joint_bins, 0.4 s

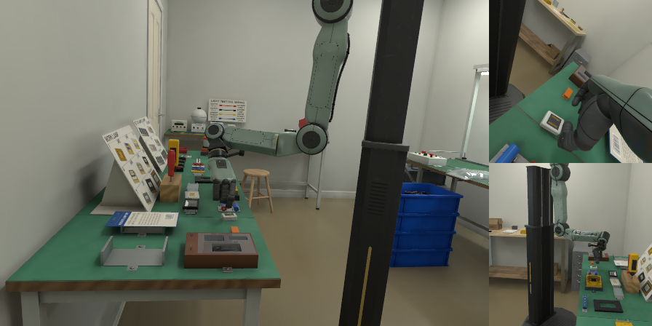R joints -6 -3 96 36 -112 -113, 344 131 52, -3 4 -100, -60 80 5, 24, tips 22 26 129, 22 87 130, 8 52 89, -14 48 79. Torso joints 809. Base. Camera -103 1101 410, 36 -91 -19, -92 -38 6

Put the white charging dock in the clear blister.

135 131 118 125 130 117 55 128 128 128 128 128 128 128 128 128 128 128 128 128 128 128 128
